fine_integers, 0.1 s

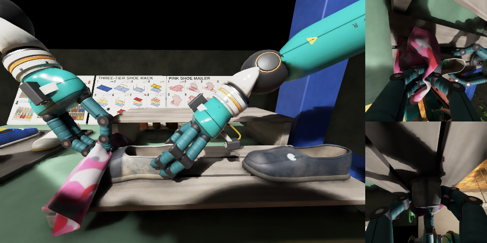R 424 35 68, -3 74 -67, -100 -3 1, 47, tips 0 -32 145, 12 34 147, -12 31 146. L 419 153 92, 3 -50 -87, 3 -86 50, 0, tips 0 7 146, 12 -4 147, -12 -2 147. Base. Head 0 15. Camera 189 0 202, 97 0 -26, 0 -100 0
42366,3528,6839,-17525,17064,7918,4738,0,-3196,14524,1152,3363,14673,-1151,3142,14637,41878,15300,9168,26164,498,280,0,0,722,14627,1151,-417,14657,-1152,-218,14709,0,0,0,-5,2626

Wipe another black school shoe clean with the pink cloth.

42404,3589,6811,-17534,17070,7913,3282,0,-686,13734,1152,1274,14177,-1151,1164,14140,41820,17567,8535,26181,515,258,0,0,-1952,13057,1151,1469,13634,-1152,1852,13574,1,24,0,-2,2627
